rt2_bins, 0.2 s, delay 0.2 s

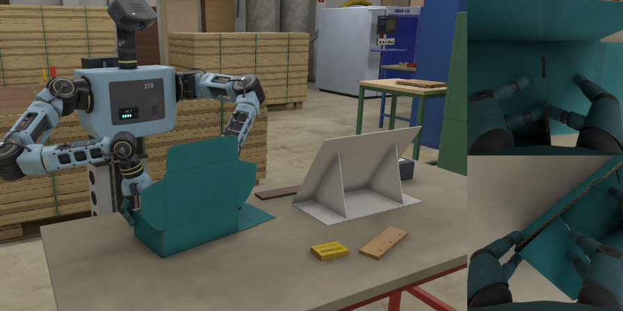R 400 -129 868, 6 23 -97, 57 79 22, 69, tips 19 -42 129, 19 43 129, -19 44 130, -19 -43 129. L 444 93 810, -20 6 -98, 2 100 6, 64, tips 19 50 131, 19 -30 124, -19 -6 104, -19 8 106. Base. Camera 1470 -635 1388, -76 58 -28, 61 79 0

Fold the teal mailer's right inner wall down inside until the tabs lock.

0 127 122 124 124 130 137 101 128 128 128 128 128 128 128 128 128 128 128 128 128 128 128 128 128 128 106 128 128 128 128 128 128 128 128 128 128 128 128 128 128 128
